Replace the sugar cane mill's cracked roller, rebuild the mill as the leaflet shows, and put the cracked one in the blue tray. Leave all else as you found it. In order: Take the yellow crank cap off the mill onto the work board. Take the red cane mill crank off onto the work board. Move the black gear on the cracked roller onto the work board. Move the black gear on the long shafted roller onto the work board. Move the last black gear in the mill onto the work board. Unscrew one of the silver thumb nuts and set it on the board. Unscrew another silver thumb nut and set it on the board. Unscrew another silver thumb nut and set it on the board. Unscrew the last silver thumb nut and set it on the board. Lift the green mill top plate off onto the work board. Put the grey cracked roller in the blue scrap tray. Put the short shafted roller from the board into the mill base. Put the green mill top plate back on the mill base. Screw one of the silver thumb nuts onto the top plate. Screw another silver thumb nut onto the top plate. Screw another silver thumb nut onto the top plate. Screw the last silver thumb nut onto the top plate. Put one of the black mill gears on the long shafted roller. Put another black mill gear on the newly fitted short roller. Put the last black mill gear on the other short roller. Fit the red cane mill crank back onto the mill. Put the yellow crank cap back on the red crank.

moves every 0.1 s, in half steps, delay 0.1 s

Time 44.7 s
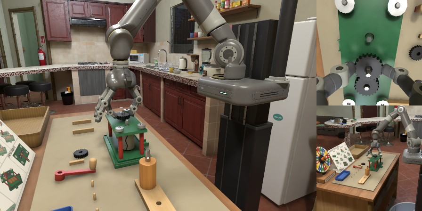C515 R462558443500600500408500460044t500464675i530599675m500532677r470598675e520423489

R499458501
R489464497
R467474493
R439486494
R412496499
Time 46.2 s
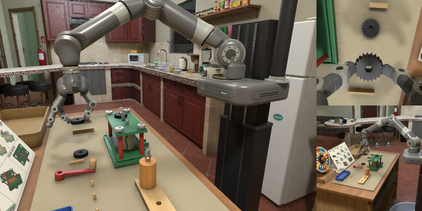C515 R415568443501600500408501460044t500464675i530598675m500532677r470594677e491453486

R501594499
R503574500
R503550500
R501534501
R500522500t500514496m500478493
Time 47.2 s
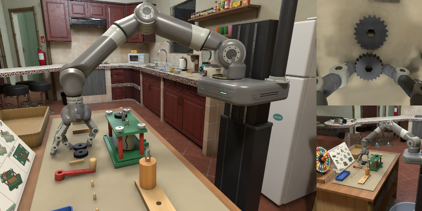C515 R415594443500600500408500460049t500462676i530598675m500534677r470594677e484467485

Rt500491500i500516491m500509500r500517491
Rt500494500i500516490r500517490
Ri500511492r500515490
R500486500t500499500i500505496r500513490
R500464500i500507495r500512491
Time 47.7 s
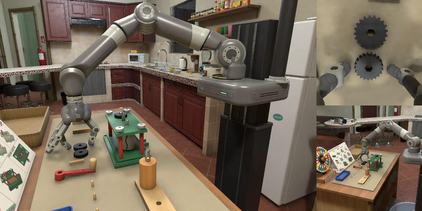C515 R415593443500600500408500460065t500454676i530612668m500543677r470612667e484466485

R500436500i500515488m500501501r500509493e516466510
R503412500i500512490e523454511
R501398501i500506495e528446508
R500392500i500502498
R508394500
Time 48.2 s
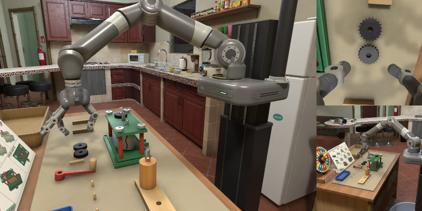C515 R415574443499600500408499460067t500454676i530624658m500544678r470624658e490456487

R523398505r500501499
R548418513i500503497
R577446521e560434527
R597472527
R604490528r500502498
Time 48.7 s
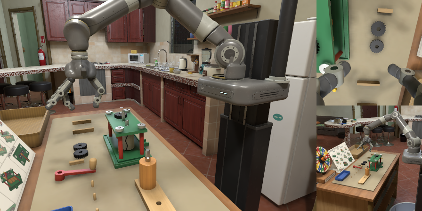C515 R426551446499600500408499460067t500454676i530622659m500544678r470623658e503438490

R604498528
R602502527
R587502523e557462513
R564500517
R536500509
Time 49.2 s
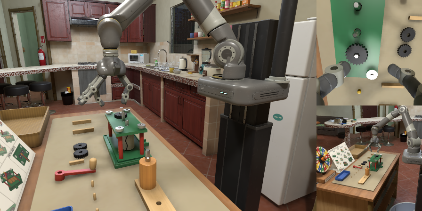C515 R453549453499600500408499460067t500454676i530622659m500544678r470623659e522423495

R513502504
hold
hold
hold
R501518499
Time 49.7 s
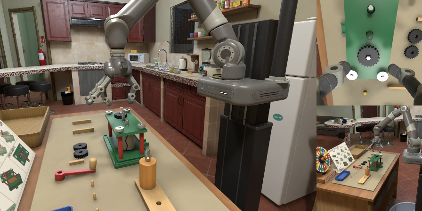C515 R457550455500600500408500460067t500454676i530622659m500544678r470623659e525421495

R501538499
R500548500
R500546500t500504500i500503498m500496500r500502498
R500536500i500502498m500494499r500501499
R500526500t500513498i500499501m500480496r500499501
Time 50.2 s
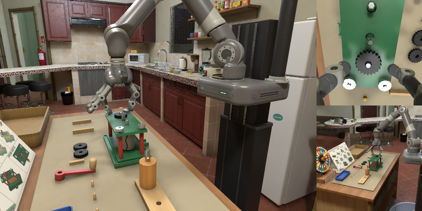C515 R457559454500600500408500460066t500454676i530623659m500544678r470623659e519425495

R500514500t500503500i500501499m500495499r500502498
Rt500514498i500496503m500481496r500500499
Rt500497501i500501499m500507502r500503497
R500500500t500502500m500497500
Rt500513497i500503498m500480495r500502498
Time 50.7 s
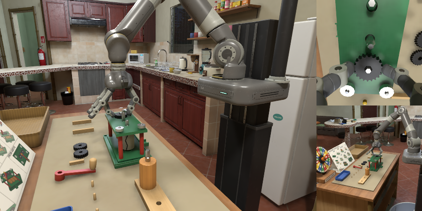C515 R458562454500600500408500460047t500462675i530619662m500533677r470619662e517426495

Rt500525493i500497502m500463487r500498502
Rt500528491i500492506m500460483r500494505
Rt500529491i500492506m500460483r500493505
Rt500529491i500492506m500459483r500493505
Ri500492505r500494504
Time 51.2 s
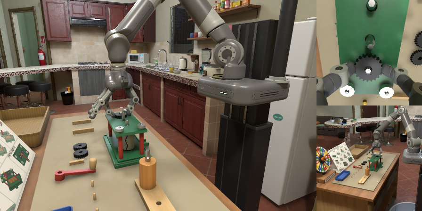C515 R457562454500600500408500460044t500464675i530615665m500531677r470615665e517426495

Ri500492505r500494504
Ri500492505r500494504
R500496500i500492505r500494503
R500484500i500492504
R499470499r500497501
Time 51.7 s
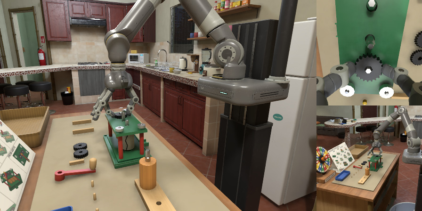C515 R457562454500600500408500460044t500464675i530604672m500531677r470605672e517426495

R491462497r500495502
R480464495i500496502r500494503
R452478498r500494503e480516506
R424492501e456536511
R403500506
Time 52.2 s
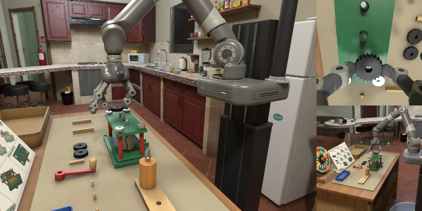C515 R452554454500600500408500460044t500464675i530596676m500531677r470598675e519425495

R394500509
R391500509
R393506510
R400526512
R411550509
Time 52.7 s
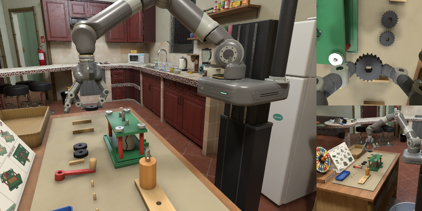C515 R424555456501600500408501460044t500464675i530595677m500531677r470596676e502440495

R439576505
R466596503e458570501
R487606502
R499604501
R501584499
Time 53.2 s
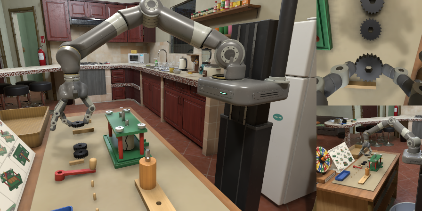C515 R409577458501600500408501460044t500464675i530595677m500532677r470596676e488460492

R501562499
R503542500
R503530500t500521494m500468488r500499500
R501514499t500507498m500488497
Rt500499500m500501500r500501500
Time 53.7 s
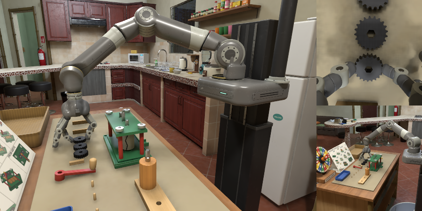C515 R409593457500600500408500460044t500464675i530595677m500532677r470596676e484469492

R500496500t500498500m500502500r500501500
R500494500t500497500m500503500
Rt500496500m500503500
Rt500491500i500515492m500509500r500514492
Rt500494500i500520488r500517490
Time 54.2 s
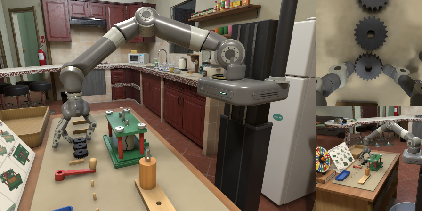C515 R409593457500600500408500460051t500461675i530595677m500535678r470596676e484469492

Ri500521487r500518489
R500496500i500516489r500516489
R500478500t500499501i500512491r500512491
R500458500i500507494r500508493
R500450500m500501501r500504496
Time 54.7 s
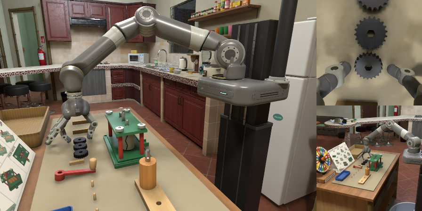C515 R409591457500600500408500460065t500455675i530621660m500543677r470620661e485468492

R500456500i500502498e510478507
R501476499i500504497
Rr500503497
R500500500i500502498
Ri500501499r500503497
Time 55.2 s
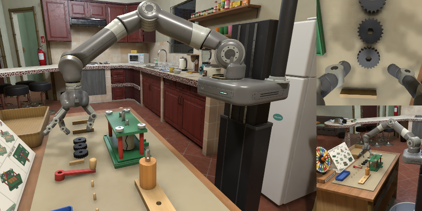C515 R409582457500600500408500460066t500454676i530624658m500544678r470620661e487463493

Rr500505496
Rt500493502i500495504m500506501r500501499
Rt500478504i500485512m500522503r500491506
Rt500463502i500473518m500531502r500480513
Rt500460498i500471517m500539498r500475513
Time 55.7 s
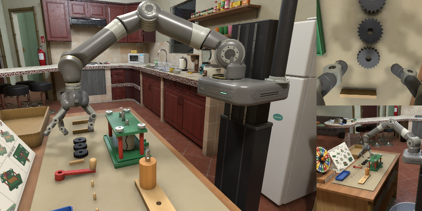C515 R409582457500600500408500460090t500443679i530617664m500557681r470612667e487463493

Rr500483507
Rt500484496i500489505m500516497
Rt500493498r500498500
hold
R500498500500504500500t500502499i500495500m500496500r500495500
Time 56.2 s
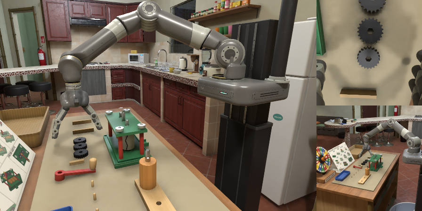C515 R409582457500600500408500460152t500408676i530591678m500590678r470590678e487463493

R500488500500520500500t500511500i500488500m500488500r500487500
R500476500500540500500i500488500m500488500
R503462500500566500500t500510500i500489500m500489500r500489500
R501450501500586500500t500508500i500489500m500489500r500489500
R500442500500598500500t500507499i500489500m500489500r500488500e517464483
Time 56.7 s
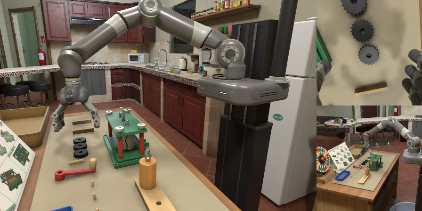C515 R409576457500600500400500498132t500420677i530576678m500576678r470576678e488459491

R500440500500604500500t500506499i500489500m500489500r500489500
R503442500500604500500t500507499i500489500m500489500r500488500
R508446500500604500500t500508500i500489500m500489500r500488500
R516454501500604500500t500509500i500489500m500489500r500488500e524462481
R521462504499604499500t500509500i500489500m500489500r500488500
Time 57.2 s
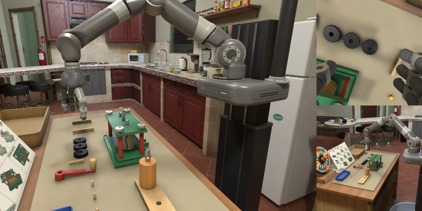C515 R411561458500600500443500582105t500430676i530559678m500559678r470557678e494448484

R528468505499606499500t500510500i500488500m500489500r500488500
R534474505500604500500t500510500i500488500m500488500r500488500
R540480505501602499500t500511500i500488500m500488500r500488500
R547488506501600499500t500511500i500488500m500488500r500488500e534464482
R550494509501600499500t500510500i500489500m500489500r500495500
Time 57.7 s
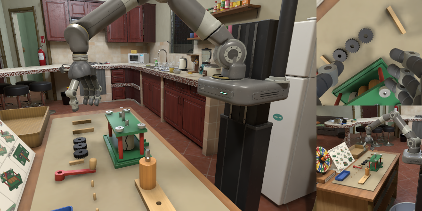C515 R420553459500600500538500592075t500443676i530542678m500542678r470540678e503437479

R554498510500600500500t500511500i500495500m500494500r500495500
R557498508500600500500t500511500i500495500m500495500r500496500
R560500508501602499500t500512500
R547500509501580499500t500512500r500498500e529476484
R530500507500552500500t500505499i500496499m500497499r500497499e518486490
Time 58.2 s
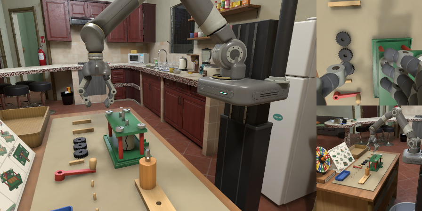C515 R435553461500600500597500523051t500458676i530533678m500533678r470533678e514427472

R520500505499536499500i500500499m500500499r500500499e514492483
R518500501500532497500t500503500r500501500e514494471
R518500501501532499500t500503500i500501500m500501500r500501500e513494457
R520500503501532499500e516496440
R520500503500532500500e517502430
